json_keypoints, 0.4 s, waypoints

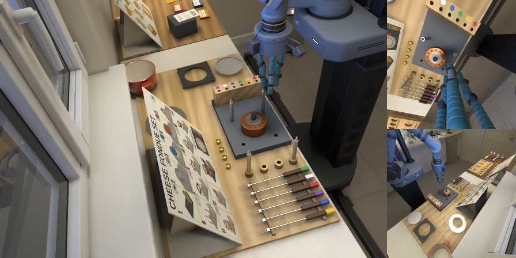R 360 211 993, 1 0 -100, -35 -94 0, 29. Base. Camera 694 929 1662, -7 -68 -73, -96 24 -13
{"arm": {"points": [358.9, 211.3, 1112.7, 368.1, 234.5, 992.8, 350.9, 188.1, 992.7]}, "base": [0.0, 0.0, 0.000]}

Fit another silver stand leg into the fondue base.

{"arm": {"points": [348.2, 369.1, 1096.9, 357.1, 392.2, 976.9, 340.4, 345.7, 976.9]}}
